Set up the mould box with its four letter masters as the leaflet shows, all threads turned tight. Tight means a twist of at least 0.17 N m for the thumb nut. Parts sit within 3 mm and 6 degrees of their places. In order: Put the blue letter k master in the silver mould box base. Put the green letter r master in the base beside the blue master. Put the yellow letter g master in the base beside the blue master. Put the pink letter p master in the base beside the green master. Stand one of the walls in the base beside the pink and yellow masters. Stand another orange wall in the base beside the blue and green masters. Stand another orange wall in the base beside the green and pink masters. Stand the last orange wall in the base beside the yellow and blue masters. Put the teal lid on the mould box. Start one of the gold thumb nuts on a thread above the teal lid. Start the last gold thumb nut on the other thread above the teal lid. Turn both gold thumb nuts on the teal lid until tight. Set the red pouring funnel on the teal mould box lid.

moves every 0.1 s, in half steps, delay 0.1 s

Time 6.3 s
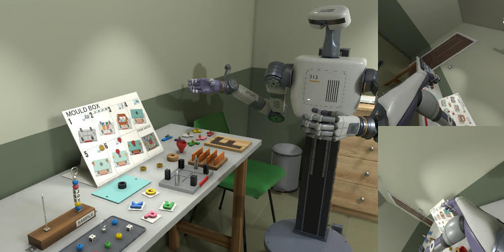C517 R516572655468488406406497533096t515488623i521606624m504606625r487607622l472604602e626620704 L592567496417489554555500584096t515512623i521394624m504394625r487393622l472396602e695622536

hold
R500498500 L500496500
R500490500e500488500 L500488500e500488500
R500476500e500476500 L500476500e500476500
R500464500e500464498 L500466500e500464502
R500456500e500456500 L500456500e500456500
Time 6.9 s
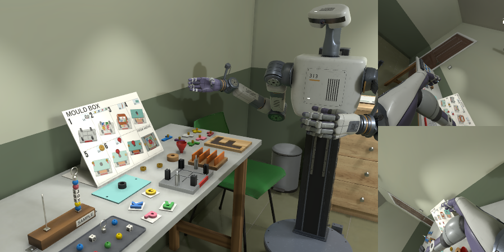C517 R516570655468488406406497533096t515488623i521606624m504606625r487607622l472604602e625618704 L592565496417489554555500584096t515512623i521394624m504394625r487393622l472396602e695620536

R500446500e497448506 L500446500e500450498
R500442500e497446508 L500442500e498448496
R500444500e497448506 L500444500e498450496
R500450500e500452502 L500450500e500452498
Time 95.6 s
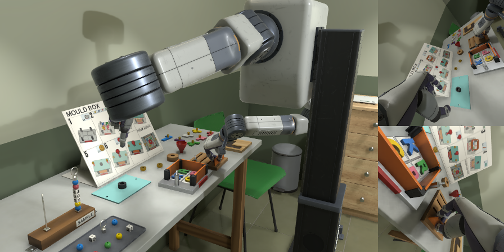C517 R529634569524587544412500548002t515538625i525555626m506556625r490540566l479539559e621587553 L451586494483598510503511401027t516482624i515424626m506457574r491460566l479461560e475526387

R496432496500496500500t501508497i498496498m500499498r500500498l500500499
R487410476492478499500t501509496r500500497l500500497
R473408455484456498500t501509497i499495499m500496499
R463428441480440500500r500500497e484500552
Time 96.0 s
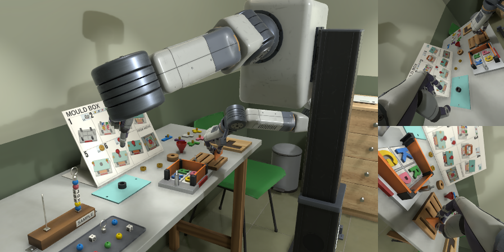C517 R528623568522587543410501543001t515539624i524554626m506556625r490540564l479539558e621587554 L451586494483598510503511401027t516482624i515424626m506457574r491460566l479461560e475526387

R457448435482432500500r500500497l501501498e476498564
R456470430484426500500e472496569
R456480430486426502500r500500497l500501498
R456488430489426505500
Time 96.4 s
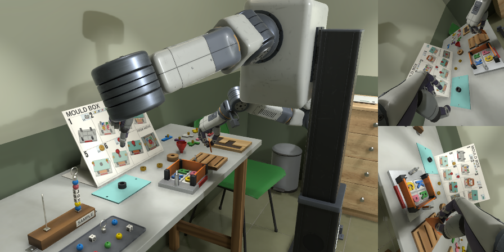C517 R518612553501593537400504494001t515539624i524553626m507556626r490540561l479540555e615587568 L451586494483598510503511401027t516482624i515424626m506457574r491460566l479461560e475526387

R456492430493426507500t502508498r500501498l500500498
R456498428497424508500
R456504430501426508500
R456510430505426509500r499501499l500501499
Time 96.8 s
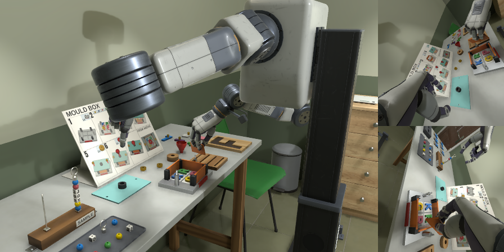C517 R510610541482594531413500451001t515538625i524553626m507556626r491541559l479540553e608586577 L451586494483598510503511401027t516482624i515424626m506457574r491460566l479461560e475526387

R455518432509428511500
R461530441509438511500
R469542454509450509500
R483544474505470505500
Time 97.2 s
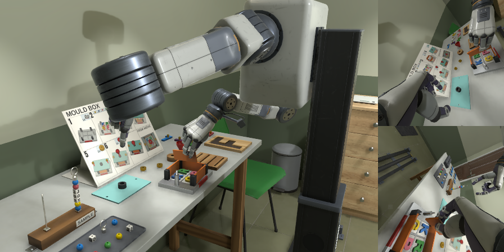C517 R501613528463590523445499417001t515538625i524553626m507556626r490542558l478541552e594584585 L451586494483598510503511401027t516482624i515424626m506457574r491460566l479461560e475526387

R493536489
R498522498
hold
hold
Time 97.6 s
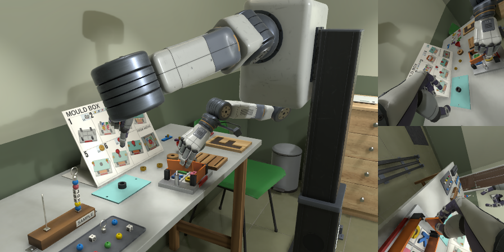C517 R499620524459589520456500410001t515538625i524553626m507556626r490542558l478541552e591584587 L451586494483598510503511401027t516482624i515424626m506457574r491460566l479461560e475526387

hold
R502504502487506511500
R504506504478510520500
R505508505480508516500
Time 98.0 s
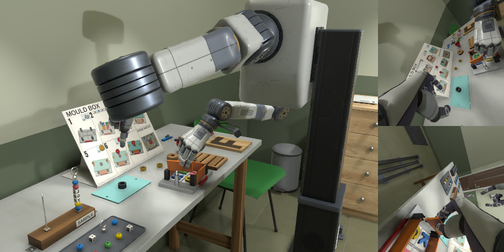C517 R498620524457588518455497411001t515538625i524553626m507556626r490542558l478541552e593584587 L450586494483598510503511401027t516482624i515424626m506457574r491460566l479461560e475526387

R502502502491504507500
R498502500
hold
hold
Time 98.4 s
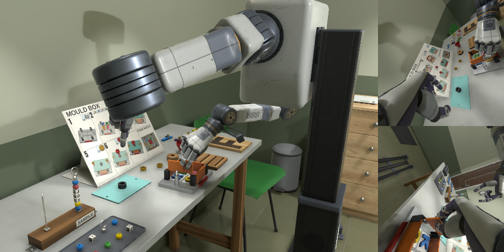C517 R499621525451587513452486413001t515538625i524553626m507556626r490542558l478541552e599583587 L451586494483598510503511401027t516482624i515424626m506457574r491460566l479461560e475526387

hold
hold
R500502500
R500504500500500502500
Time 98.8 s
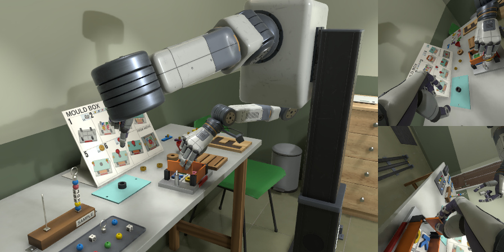C517 R499621524452587513452486413001t515538625i524553626m507556626r490542558l478541552e599583587 L451586494483598510503511401027t516482624i515424626m506457574r491460566l479461560e475526387

R498506500
hold
R498504500i499496498m499495497
hold
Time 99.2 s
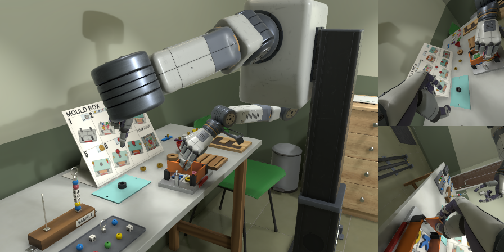C517 R498622524451586513452485413001t515538625i524553626m507556626r490542558l478541552e599583587 L451586494483598510503511401027t516482624i515424626m506457574r491460566l479461560e475526387

R500506500
R500506500502500502500m500497499
R502506500
R502504500
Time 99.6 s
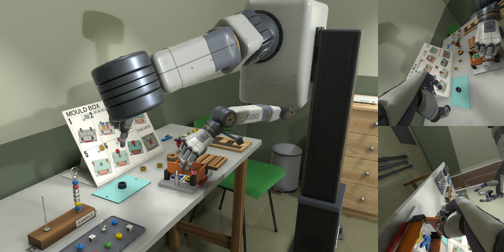C517 R498623524450586513453485413001t515538625i524554626m506555625r490542558l478541552e599583587 L451586494483598510503511401027t516482624i515424626m506457574r491460566l479461560e475526387

hold
hold
R502510498507500507500
R504522496513500514500
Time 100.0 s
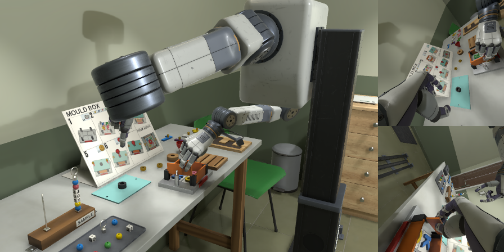C517 R498623525450586513453486413001t515538625i524554626m506556625r490542558l478541552e599583587 L451586494483598510503511401027t516482624i515424626m506457574r491460566l479461560e475526387

R504532496511500511500
R502532498
R500530500
R500524500
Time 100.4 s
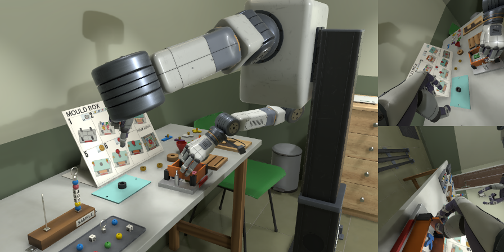C517 R499629524445581518453488412001t515538625i524554626m506556625r490542558l478541552e603585583 L451586494483598510503511401027t516482624i515424626m506457574r491460566l479461560e475526387

R500516500
R500510500
hold
hold
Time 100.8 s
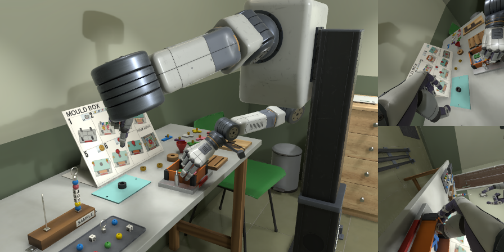C517 R499632524445581518453488412001t515539625i524554626m506556625r490542558l478541552e603585582 L451586494483598510503511401027t516482624i515424626m506457574r491460566l479461560e475526387

hold
R500500500t501506498i499497499 L496520514499500506500i500501500
Rt500502500i500499500m500499500 L493542529496500516500t500495500i500505499m500500499l500500499
R500498500t500499500i500501500m500501500 L487562557493500527500t499500500i500501500m500500501l501500500
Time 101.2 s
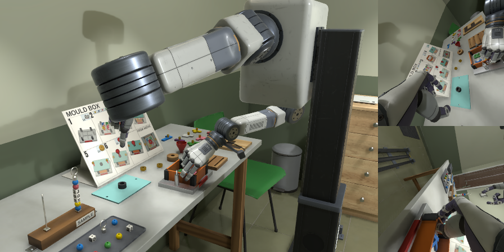C517 R499632524445581518453488412001t515538625i524554626m506556625r490542558l478541552e603585582 L450587495482598510503511401027t515482624i515424626m506457574r491460566l479461560e475527387

R500492502t500497500i500503500m500503500 L479572580491500539500t500496500i500504500m500500499
R500478502t500495499i501507500m500505499 L477584594491502545500t500501500i500499500m500500501l500500501
R499460506t500494500i500507500m500506500r500500502l500499502 L477594594491500545500
R506436535496502498500t500497500i499505500m500503500l501497503 L481604580491500539500
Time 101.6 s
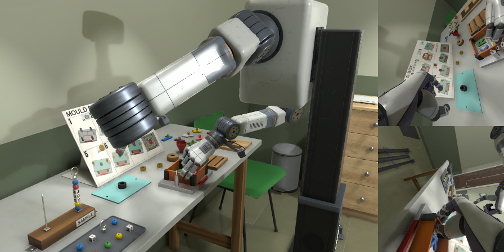C517 R499630524445582518453488412007t514535625i525557626m506558625r490542558l478541552e603585583 L446601508460592505500506400022t515479624i516427625m506457574r491460566l479461560e470544401

R512424570493502491500i499501499r500498506l501497504 L484612565492500533500
R520430607491502487500m500499500r500499505l501498503 L489610543493500523500
R521446629488504482500r500499505l500500502 L495600528496500514500
R524464640488506481500r500500502l500500502e521386613 L497576512499500508500
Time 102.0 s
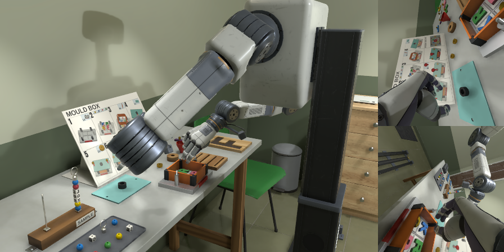C517 R501617536449585516452487413014t514532625i524561625m506562625r490540563l479538556e603576596 L442621521441581501499501400025t515481624i516426625m506457574r491460566l479461560e474564417

R524472640488504481500r500500502e523378599 L500552504
R528478642488504479500e523374583 L500530498
R526482642488506479500l500501501
R525488646486506478500
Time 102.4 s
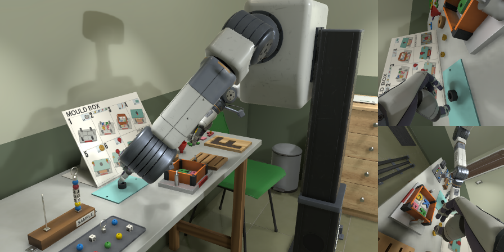C517 R507611563461591510448487416013t515532625i524561625m506561625r490540566l479538558e608553616 L442633523438579500500500400025t515481624i516426625m506457574r491460566l479461560e478570420

R524492642486506480500l500501501
R523496632488506482500
R521498613490504485500
R517502582491502487500
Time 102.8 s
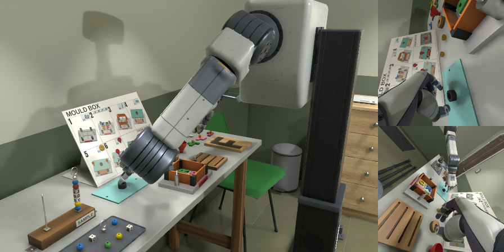C517 R513609591474596504442488419013t515532625i524561625m506561625r490540566l478539559e612537622 L442633523438579501499500400025t515481624i516426625m506457574r491460566l479461560e478570420

R509506557495502491500
R505506529
hold
hold
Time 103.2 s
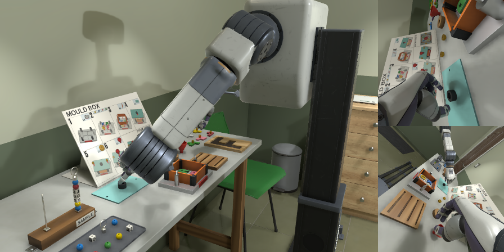C517 R515610604479598500440488421013t515532625i524561625m506561625r490540566l478539559e613536623 L442633523438579500499500400025t515481624i516426625m506457574r491460566l479461560e478570420

hold
R500500500
L500508500
L500522500
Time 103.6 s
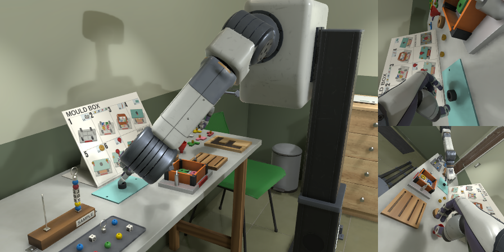C517 R516610604480598500440488421013t515532625i524561625m506561625r490540566l478539559e613536623 L442633523438579500499500400025t515481624i515426625m506457574r491460566l479461560e478570420

L500532500
L500530500
L500522500
hold
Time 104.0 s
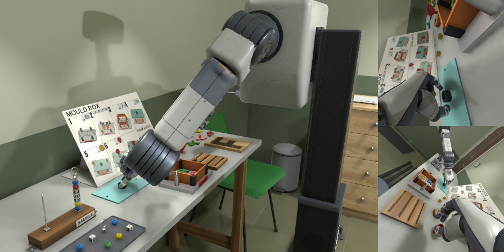C517 R516610604480598500440488421013t515532625i524561625m506561625r490540566l478539559e613536623 L442638523438579500499500400025t515481624i516426625m506457574r491460566l479461560e480572421

hold
L500500500
hold
Lt500495500i500505500
Lt500498500i500501500
Lt500493499i500506499m500500498r499500499l500500498
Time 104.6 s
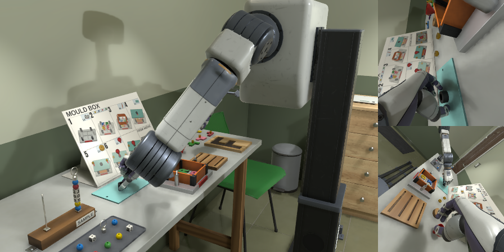C517 R516610604480598500440488421013t515532625i524561625m506561625r490540566l478539559e613536623 L442639523438579500499500400023t515480624i516427625m506457574r491460566l479461560e481572422

Lt500497500i500504500m500499500r499500501l500500499
Li500503501
Lt499498501i499502501m500500501r500500501
Lt500497500i500504500
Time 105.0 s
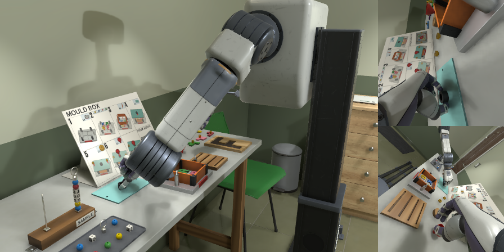C517 R516610604480598500440488421013t515532625i524561625m506561625r490540566l478539559e613536623 L442639523438579500499500400017t515475624i516431625m506456574r490460566l478461559e481572422

Lt500496500l501500501
Lt501495499i501507498m500500499r500500499l501500500
Lt501489497i502513496m500500497r500500497l501500498
L500498500t501484496i502518495
L500490500t501484495i502516495m500500497r500500497l501500497
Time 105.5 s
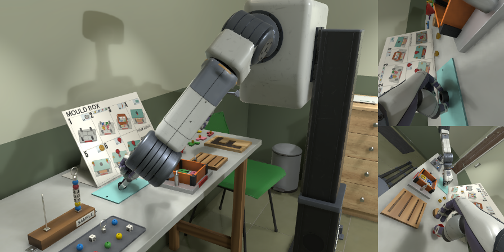C517 R516610604480598500440488421013t515532625i524561625m506561625r490540566l478539559e613536623 L442639523438579500499500400014t515474624i516434625m506456572r490460564l479461558e481572422

L502476502t501483495m500500497r500500497
L515448506m500500497l501500498
L537424512m500500497r500500497l500500498e483482490
L568418522500498500500
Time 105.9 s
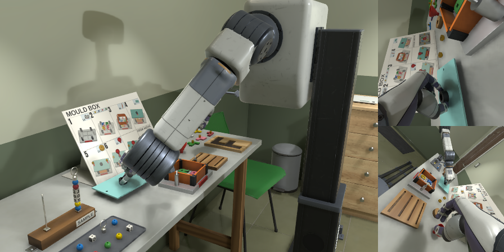C517 R515610604480598500440488421013t515532625i524561625m506561625r490540566l478539559e613536623 L444633523438579501499500400013t515473624i516434625m506456569r490460562l479461555e480571421

L593428529500496500500m500500497r500500497l500500498
L615446535500494500500
L618458538498494500500m500500497r500499497l500499498
L622470540498494500500
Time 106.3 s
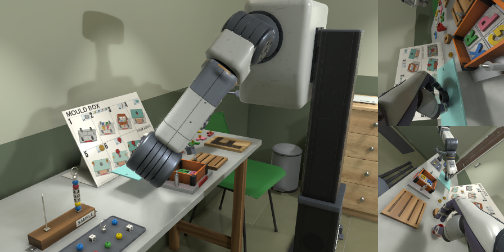C517 R516610604480598500440488421013t515532625i524561625m506561625r490540566l478539559e613536623 L462620529438579499502500400013t515473624i516434625m507456566r490460559l479461553e481573422

L622476540500496500500e550548558
L622486538500496500500m500499498r500499499l500499499e555548561
L615492535500496500500e560544559
L601502532500496500500e558538553
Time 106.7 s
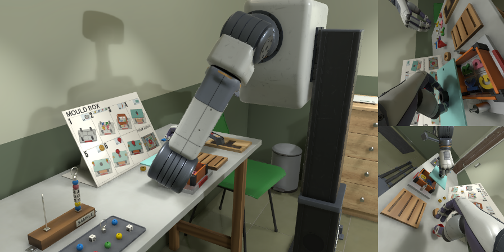C517 R516610604480598500440488421013t515532625i524561625m506561625r490540566l478539559e613536623 L486616536439579497505500400013t515473624i516434625m507456563r490459557l478459551e491583433

L578510525500496500500r499498499l500499500
L543518513
L516518504
L502514498
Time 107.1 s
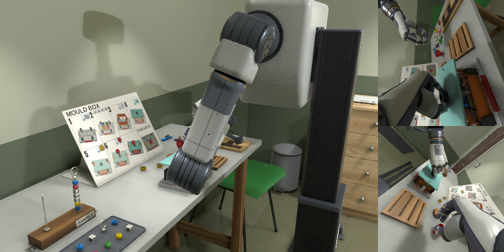C517 R516610604480598500440488421013t515532625i524561625m506561625r490540566l478539559e613536623 L499618540439579495508500400013t515473624i516434625m507455562r490457556l478458551e501588441

hold
hold
hold
L500504502500494500500
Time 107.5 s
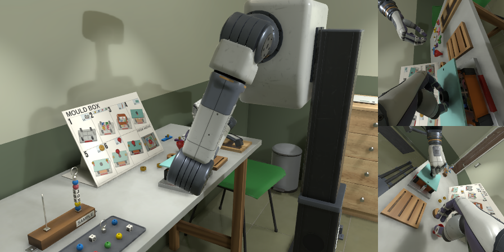C517 R516610604480598500440488421013t515532625i524561625m506561625r490540566l478539559e613536623 L499619540439579495507500400013t515473624i516434625m507455562r490457556l478458551e501589441

L500508504502488502500
L500508502502488502500
L500504500
L500504500
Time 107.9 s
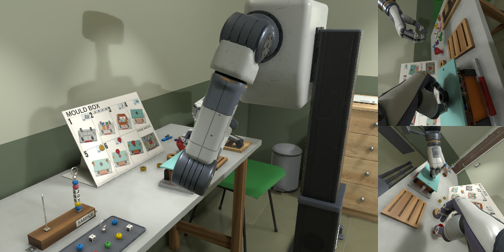C517 R516610604480598500440488421013t515532625i524561625m506561625r490540566l478539559e613536623 L499620540438578492514501401013t515473624i516434625m507455562r490457556l478458551e504590442

L500506500
L500512500
L500514500
L500516500
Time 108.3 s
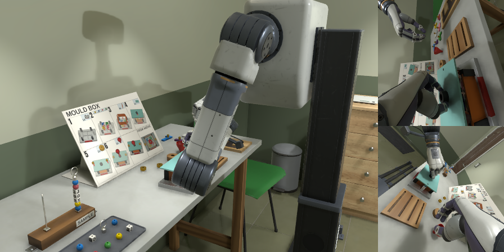C517 R516610604480598500440488421013t515532625i524561625m506561625r490540566l478539559e613536623 L499622540438578492514501401013t515473624i516434625m507455562r490457556l478458551e504590442

L502516500
L502514500
L500510500
hold
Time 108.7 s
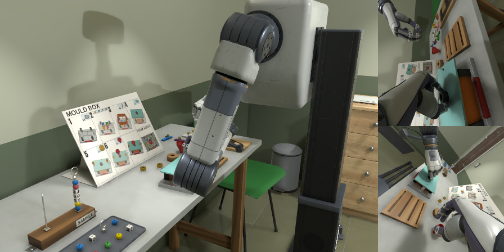C517 R516610604480598500440488421013t515532625i524561625m506561625r490540566l478539559e613536623 L499625540438578492514501401013t515473624i516434625m507455562r490457556l478458551e505590442

L500502500
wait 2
R478506483500502496500t500491500i500509501m500509500 Lt501492498i501508498
R454512464499502494500 L500498500t501500500i500501500
R421516438499504490500i500507500 Lt500502500i500498500
